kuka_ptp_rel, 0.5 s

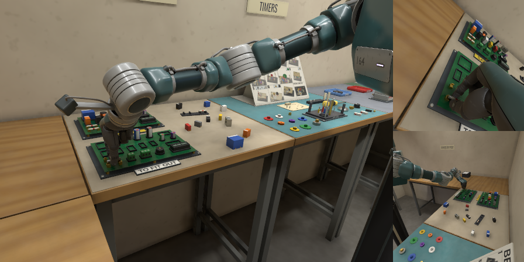R joints 64 -9 -72 50 18 -101 105, 644 77 885, 4 -4 -100, 59 -80 5, 0, tips 16 37 125, 17 54 126, 6 44 64, -10 42 57, -22 41 52. Torso joints 731. Base. Camera 398 572 1178, 9 -92 -38, -99 -12 5

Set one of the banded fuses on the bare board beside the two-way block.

PTP_REL {A1 1.01, A2 0.44, A3 -2.64, A4 0.07, A5 2.73, A6 0.68, A7 1.17}
GRIP(0.4)
